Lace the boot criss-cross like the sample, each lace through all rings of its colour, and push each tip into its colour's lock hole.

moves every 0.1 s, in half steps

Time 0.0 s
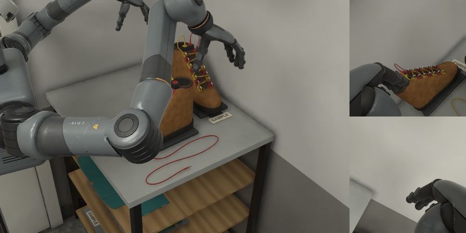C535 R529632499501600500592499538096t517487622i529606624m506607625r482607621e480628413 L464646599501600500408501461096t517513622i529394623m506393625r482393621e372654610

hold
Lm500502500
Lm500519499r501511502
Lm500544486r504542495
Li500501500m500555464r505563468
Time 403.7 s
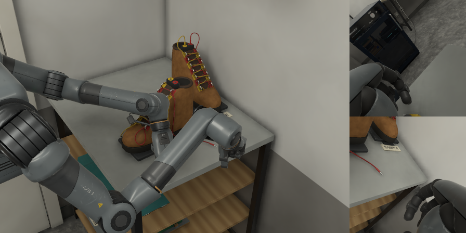C535 R541710487500600500545500589006t517530607i525562609m506544575r487540567e462695421 L490731500500600500470500595006t517469608i525438609m506456574r487459567e399678544

L499522502498510500500
L500520500
L500514500
hold
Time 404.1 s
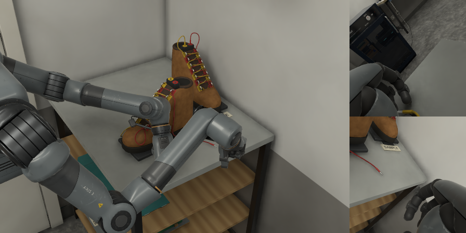C535 R541710487500600500545500589006t517530607i525562609m506544575r487540567e462695421 L490735500500600500473500596006t517469608i525438609m506456574r487459567e400678542

hold
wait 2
L500502500
hold
L498502500
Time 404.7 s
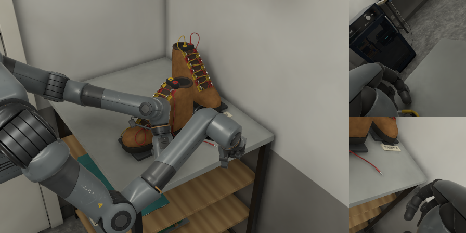C535 R541710487500600500545500589006t517530607i525562609m506544575r487540567e462695421 L490736500500600500473500596006t517469608i525438609m506456574r487459567e400678542

hold
L500500500
hold
hold
L500500500
L500502500
hold
hold
L500502500t501500500
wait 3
Lt500496500i500505500
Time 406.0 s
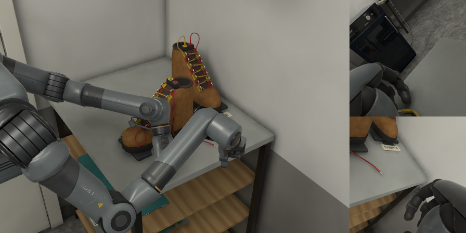C535 R541710487500600500545500589006t517530607i525562609m506544575r487540567e462695421 L490736500500600500473500596005t518469607i525438609m506456574r487459567e400678542

hold
L498502500t500496500i500505500
Lt500497500i500505500
L500502500i500505500
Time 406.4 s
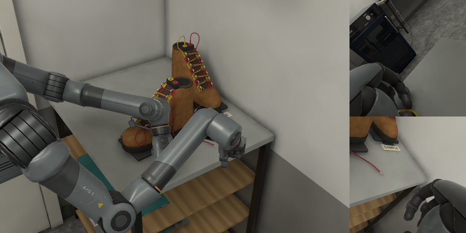C535 R541710487500600500545500589006t517530607i525562609m506544575r487540567e462695421 L490736500500600499473500596000t518464607i525445609m506456574r487459567e400678542

Lt500497500i500505500
Lt500497500
Lt500501500i500501500
Lt500499499i500502498r500500499
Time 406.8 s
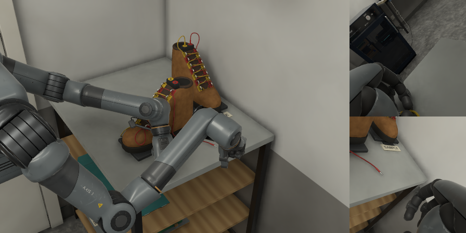C535 R541710487500600500545500589006t517530607i525562609m506544575r487540567e462695421 L490736500500600499473500596000t517464607i524448609m506456574r487459567e400678542

Lt501496498i500504497m500500497r500500497
L500500500t501494497i500506496
Lm500500497r500500497
Lm500500497r500500497
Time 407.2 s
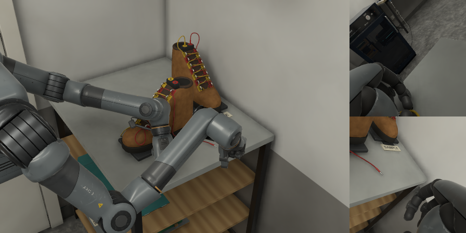C535 R541710487500600500545500589006t517530607i525562609m506544575r487540567e462695421 L490736500500600500473500596000t517463606i524448608m506456571r487459563e400678542

Lm500500497r500500497
Lm500500497r500500497
Lm500500497r500500497
hold
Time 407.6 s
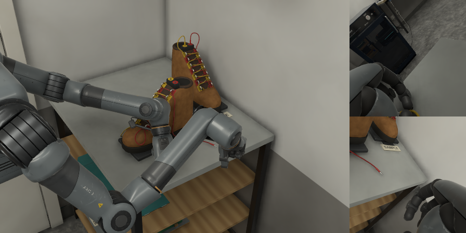C535 R541710487500600500545500589006t517530607i525562609m506544575r487540567e462695421 L490736500500600500473500596000t517463606i524448608m506456568r487459560e400678542

Lm500500497r500499497
hold
hold
Lm500499498r500499499
L500496500
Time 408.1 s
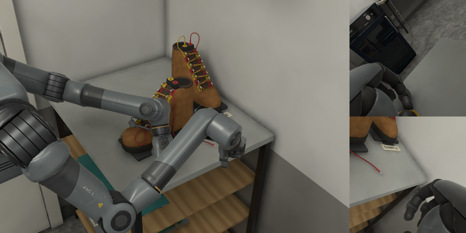C535 R541710487500600500545500589006t517530607i525562609m506544575r487540567e462695421 L490736500500600500473500596000t517463606i524448608m506456565r487458557e400678542

L500488502502498500500
L505472503505490497500
L513452503509478496500
L518438508515462492500
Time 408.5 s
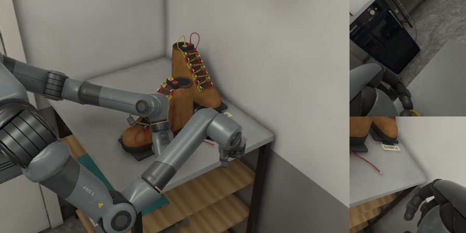C535 R541710487500600500545500589006t517530607i525562609m506544575r487540567e462695421 L491730501501600504465497594000t517463606i524448608m506455563r486458557e399677545

L523426509516448488500
L523424509512440483500
L521428509507438480500
L517434510503436479500
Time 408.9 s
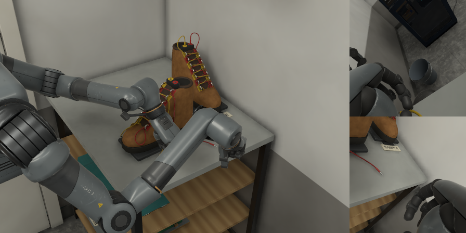C535 R541710487500600500545500589006t517530607i525562609m506544575r487540567e462695421 L496713503509598515428496570000t517463606i524448608m506455563r486458557e395678548

L513436511501436477500
L509438512498436476500
L506440517498438474500
L505444521495440470500
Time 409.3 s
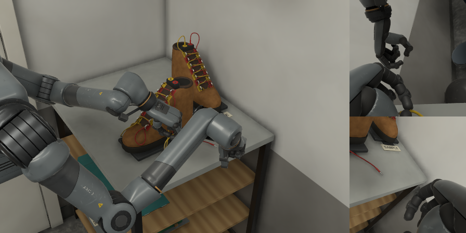C535 R541710487500600500545500589006t517530607i525562609m506544575r487540567e462695421 L499699507519596521405513528000t517463606i524448608m506455563r486458557e391683545

L502446524492440467500
L499448531491442465500
L497454540491446463500
L495462547488448460500e479520491
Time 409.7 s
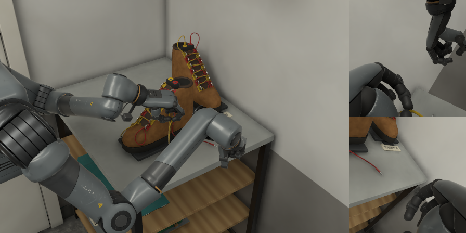C535 R541710487500600500545500589006t517530607i525562609m506544575r487540567e462695421 L499689512532591524407536490000t517463606i524448608m506455563r486457557e388690539

L492468551485452454500e472520494
L491476558484458450500e461524491
L488486563483462448500e454526489
L487494565481466447500e451526491
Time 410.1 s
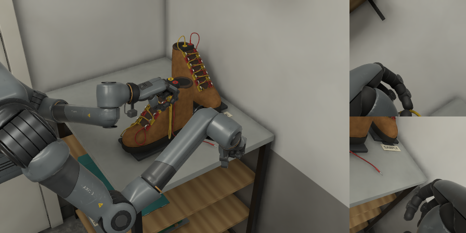C535 R542710487500600500545500589006t517530607i525562609m506544575r487540567e462695421 L498681524554579529434561456000t517463606i524448608m506455563r486457557e380695537

L487500567480472445500e452522495
L487504567484478450500
L485508565489486462500
L487508563492492475500
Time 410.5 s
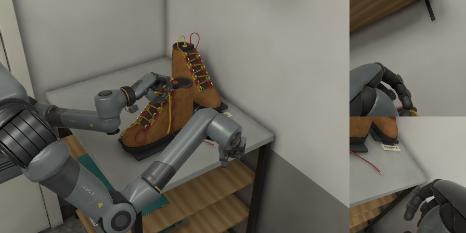C535 R541710487500600500545500589006t517530607i525562609m506544575r487540567e462695421 L495679540577555532474573437000t517463606i524448608m506455563r486457557e370698537

L486508559
L490506552
L496506542e487492522
L501506531e494492516
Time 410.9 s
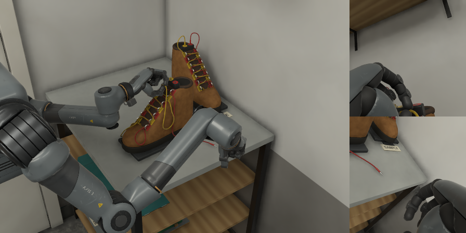C535 R541710487500600500545500589006t517530607i525562609m506544575r487540567e462695421 L493681552579553532478573435000t517463606i524448608m506455563r486457557e366697542

L506504515e502496508
L505504505
hold
L500500500
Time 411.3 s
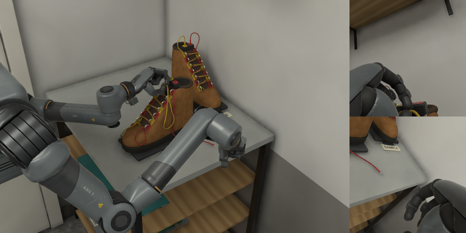C535 R541710487500600500545500589006t517530607i525562609m506544575r487540567e462695421 L494681554579553532478573435000t517463606i524448608m506455563r486457557e366697543

hold
hold
hold
hold
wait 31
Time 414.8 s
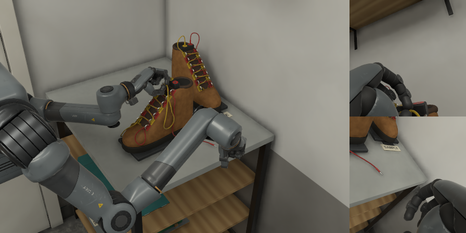C535 R541710487500600500545500589006t517530607i525562609m506544575r487540567e462695421 L494681554579553532478573435000t517463606i524448608m506455563r486457557e366697543

hold
hold
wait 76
L502502501
L503504503500498500500
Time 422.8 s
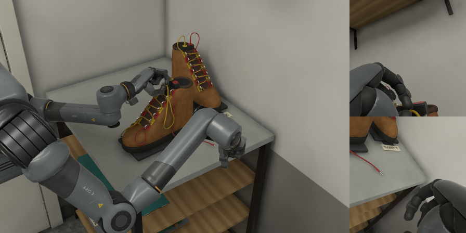C535 R541710487500600500545500589006t517530607i525562609m506544575r487540567e462695421 L494682554579553532478573435000t517463606i524448608m506455563r486457557e366697543

L505504503
L505504503502498500500
L502506501
L500508498
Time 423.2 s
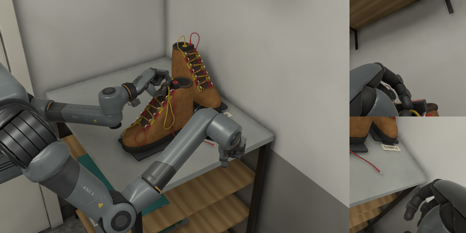C535 R541710487500600500545500589006t517530607i525562609m506544575r487540567e462695421 L495683555578552534479574436000t517463606i524448608m506455563r486457557e367697542

L497508497
L495506497
L498506499
L500506500
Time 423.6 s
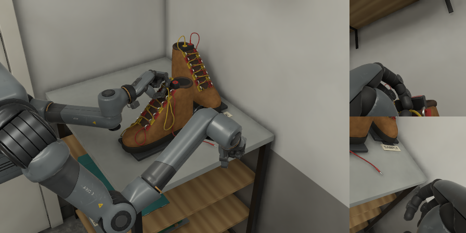C535 R541710487500600500545500589006t517530607i525562609m506544575r487540567e462695421 L495684554578552534479574436000t517463606i524448608m506455563r486457557e366697542

L500504502500498498500
L501502504497496497500
L499500506496492493500
L498498507497486488500
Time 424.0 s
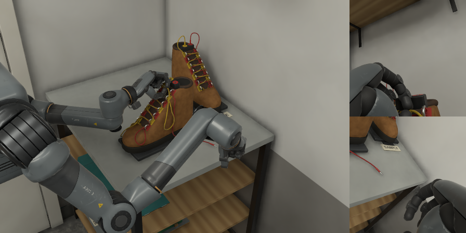C535 R541710487500600500545500589006t517530607i525562609m506544575r487540567e462695421 L495685555579550536483573434000t517463606i524448608m506455563r486457557e367698541

L496498507497486488500
L496500509498490490500
L496502509499494494500
L494502508
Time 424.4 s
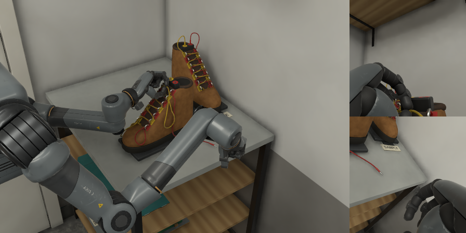C535 R541710487500600500545500589006t517530607i525562609m506544575r487540567e462695421 L494685557579545541493573432000t517463606i524448608m506455563r486457557e368698538

L494502508
L494502508498498500500
L494500508499496502500
L496500507499496504500
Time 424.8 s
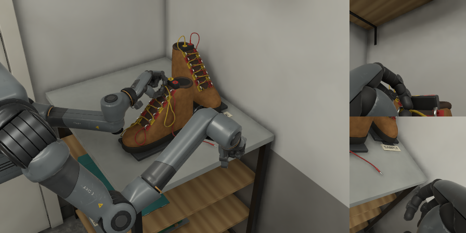C535 R541710487500600500545500589006t517530607i525562609m506544575r487540567e462695421 L493685558578546542495572431000t517463606i524448608m506455563r486457557e367699538

L498500507499496502500
L499500504498498500500
hold
hold
hold
L500500500
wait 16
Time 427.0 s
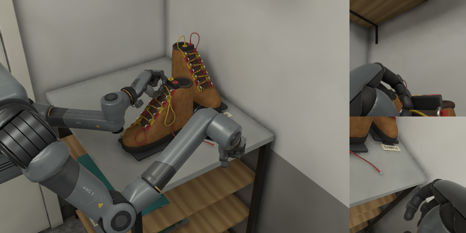C535 R541710487500600500545500589006t517530607i525562609m506544575r487540567e462695421 L492685560577547543495571430000t517463606i524448608m506455563r486457557e367699538

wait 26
Lt501497499i500502498m500501504r500501503
Lt501501501i501497500m500500507r500503506
Lt501503501i501494500m500501510r500501506
Li500494501r500501506
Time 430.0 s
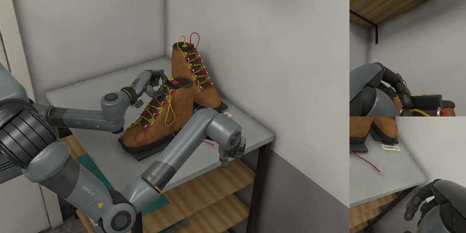C535 R541710487500600500545500589006t517530607i525562609m506544575r487540567e462695421 L492685560577547543495571430000t518464607i525444608m506457572r487459562e367699538

Li501495501m500500505r500500505
Li500498501
L498498499t499501501
L495496497
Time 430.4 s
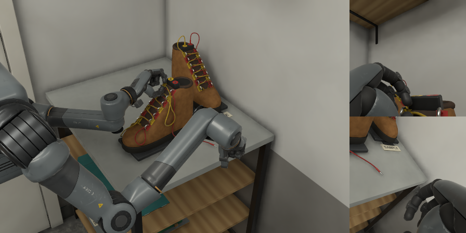C535 R541710487500600500545500589006t517530607i525562609m506544575r487540567e462695421 L492685559577548543495571430001t517466608i525441609m506456575r487460567e367699538

L493494496502504501500i500501500
L488490495503510505500i500500499
L487490499504518509500
L486492503507524513500e464484538
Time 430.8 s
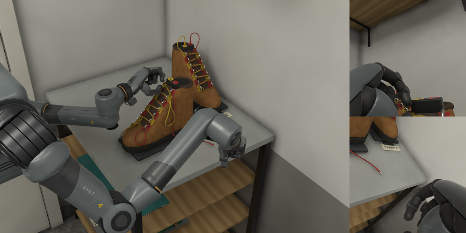C535 R541710487500600500545500589006t517530607i525562609m506544575r487540567e462695421 L490683559578550537484573433001t517466608i525441608m506456575r487460567e363698540

L488496509510526514500e460476547
R500500500 L489500513510530516500
L492502516510530516500
L492506516510530516500
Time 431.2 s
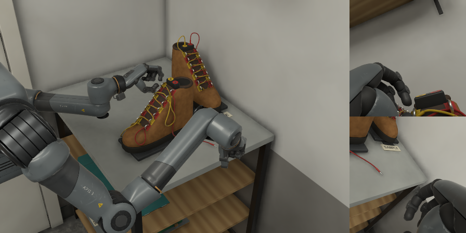C535 R541710487500600500545500589006t517530607i525562609m506544575r487540567e462695421 L487684561578558524462575445001t517466608i525441608m506456575r487460567e354692551

L497508515510526514500
L501508512507522511500
L504510509504516509500
L506508507504512507500
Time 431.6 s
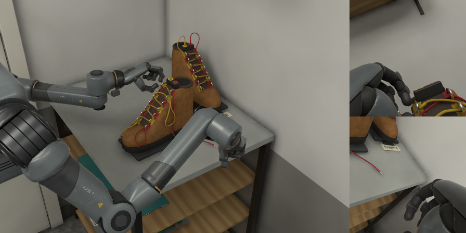C535 R541710487500600500545500589006t517530607i525562609m506544575r487540567e462695421 L488686563576563515448573456001t517466608i525441608m506456575r487460567e351686558

L503504505
L500502502
L500500500500500500500
L500500500
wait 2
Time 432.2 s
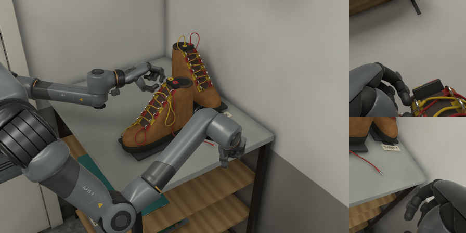C535 R541710487500600500545500589006t517530607i525562609m506544575r487540567e462695421 L488686564576564514446573458001t517466608i525441608m506456575r487460567e351685559

L500500500496506499500
L502502500491510496500
L502504501485516496500
L505504503480520495500
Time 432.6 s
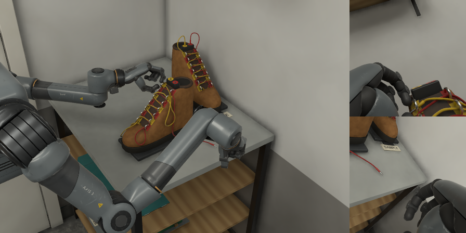C535 R541710487500600500545500589006t517530607i525562609m506544575r487540567e462695421 L489687563578563504445571457001t517466608i525441608m506456575r487460567e349685559

L505504503483516496500
L502502501487512497500
L502502501
L504504501
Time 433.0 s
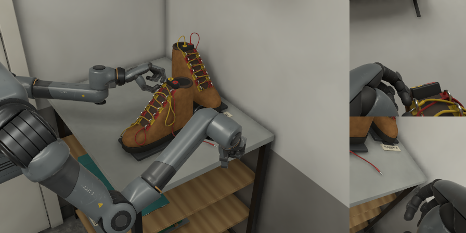C535 R541710487500600500545500589006t517530607i525562609m506544575r487540567e462695421 L490687563579561490442568455001t517466608i525441608m506456575r487460567e349685559

hold
hold
Lt501498500i500502500
Lt500496500i499504500
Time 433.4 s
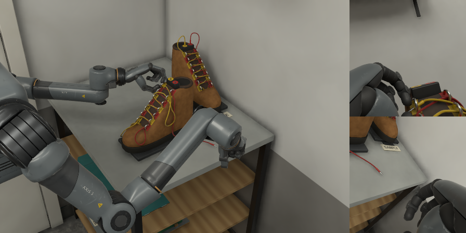C535 R541710487500600500545500589006t517530607i525562609m506544575r487540567e462695421 L490687564579561491442568455000t517465607i525441608m506456575r487460567e349686558

Lt500496500
Lt500497500i500504500
Lt500497500i500504500
Li500499500
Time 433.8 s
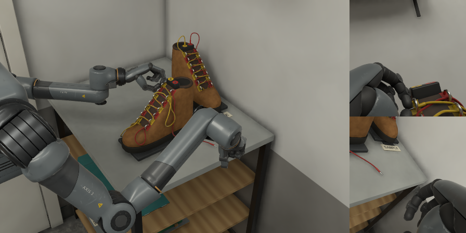C535 R541710487500600500545500589006t517530607i525562609m506544575r487540567e462695421 L490687564579561491442568455000t517461607i525445609m506456575r487460567e350686558

Lt500500499i500501499m500500499
Lt501498498i500504497m500500497r500500497
Lt501496497i500507496
Lt501496498m500500497r500500497
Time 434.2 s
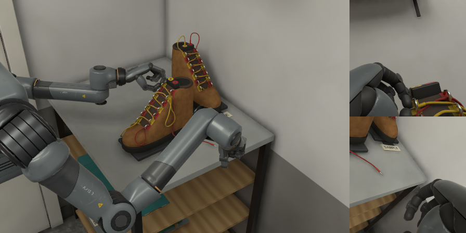C535 R541710487500600500545500589006t517530607i525562609m506544575r487540567e462695421 L490687564579561491442568455000t518460606i525445608m506456573r487460564e350686558

Lm500500497r500500497
Lm500500497r500500497
Lm500500497r500500497
Lm500500497r500500497
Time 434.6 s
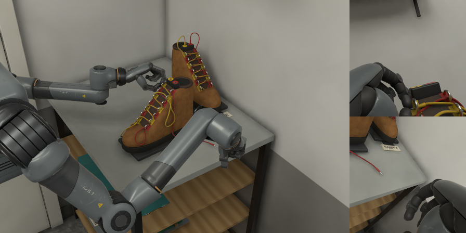C535 R541710487500600500545500589006t517530607i525562609m506544575r487540567e462695421 L490687564579561491442568455000t518460606i525446608m506456569r487460561e350686558

Lm500500497
Lm500500497r500499498
L498502500
L497502503m500500497r500499498
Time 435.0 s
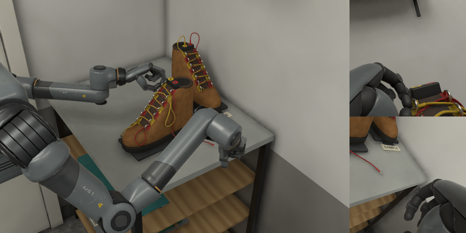C535 R541710487500600500545500589006t517530607i525562609m506544575r487540567e462695421 L490687564579561491442568455000t518460606i525445608m506456565r487459558e350686558

L495502505m500499498r500499499
L493502506r500499499
L495502505r500499499
L495502503
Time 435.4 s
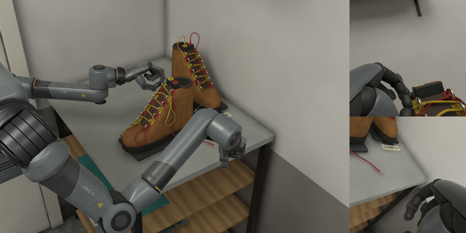C535 R541710487500600500545500589006t517530607i525562609m506544575r487540567e462695421 L489688565579561491442568455000t518460606i525445608m506455563r486458557e349685558

hold
hold
L500500500
hold
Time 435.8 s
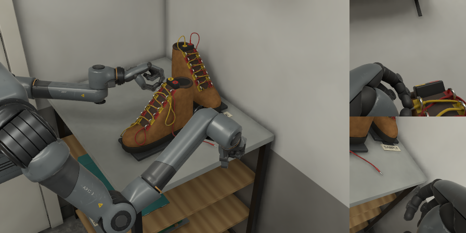C535 R541710487500600500545500589006t517530607i525562609m506544575r487540567e462695421 L489688565579561491442568455000t518460607i525446608m506455563r486457556e348685558

hold
hold
hold
L500500498500498500500e499494506
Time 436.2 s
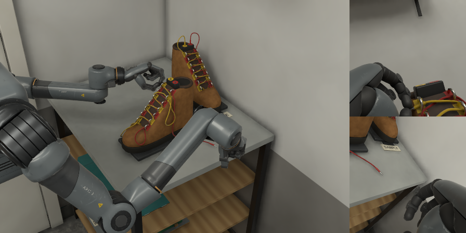C535 R541710487500600500545500589006t517530607i525562609m506544575r487540567e462695421 L489688565579561491442568455000t518460607i525446608m506455563r486457556e348685558

L500498498499494502500e500482516
L500494498495482512500e507460535
L500492498491468523500
L500492498490456533500
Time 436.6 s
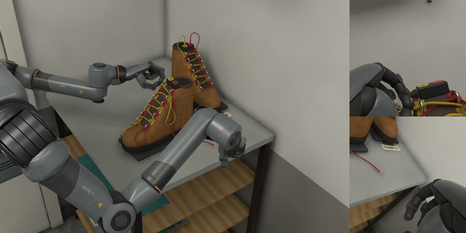C535 R541710487500600500545500589006t517530607i525562609m506544575r487540567e462695421 L489687566572569501444559441000t517460606i525447608m506455563r486457556e351678565

L500494498489448540500
L501494496488444542500
L501494496487444540500t501498499i500504498
L501494496488454536500t500499500i500502499m500500502r500500502
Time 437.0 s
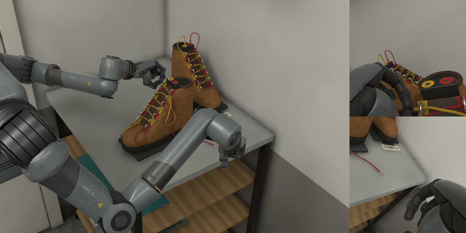C535 R542710487500600500545500589006t517530607i525562609m506544575r487540567e462695421 L488687565545588517459537416000t517460606i524447608m506455564r486457556e369675566

L501492496490464527500
L501494498496478515500m500501503r500501503
L500498500499490506500
Li500503499
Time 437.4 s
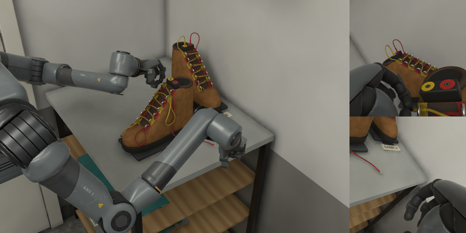C535 R542710487500600500545500589006t517530607i525562609m506544575r487540567e462695421 L487686565533592519468530410000t517460606i524447608m506456567r487458559e380674562

Li500502499
hold
hold
L500498502
L498498507
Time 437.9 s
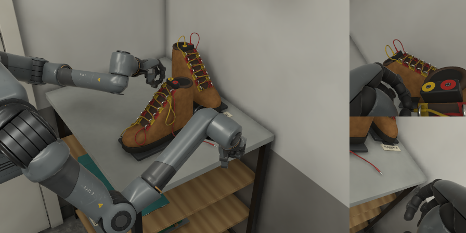C535 R542710487500600500545500589006t517530607i525562609m506544575r487540567e462695421 L487686565533592519468530410000t517460607i524447608m506456567r487458560e380674562

L491498515500500502500
L486498520499498504500
L483502525490494511500
R500500502 L481510531482492521500e504488507
